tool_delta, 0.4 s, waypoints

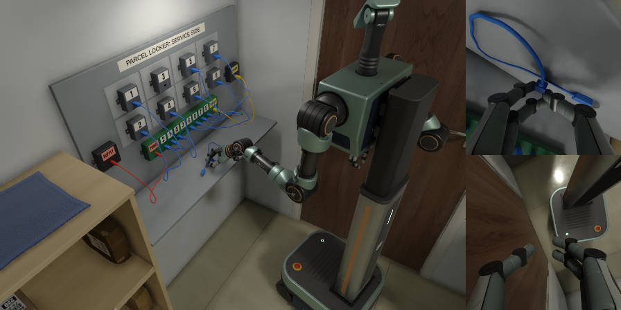R 571 1069 1234, 20 97 -15, -81 8 -58, 27, tips 0 -23 145, 12 22 147, -12 21 146. L -163 993 1214, -69 60 40, -16 41 -90, 0, tips 0 7 143, 12 -18 149, -12 2 142. Base. Camera 1849, -3 62 78, 100 5 0

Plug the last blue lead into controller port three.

R500500500500500500499t500500500i500500500m500500500 L506514493515508516500t500487493i500521492m500502500 B500500500
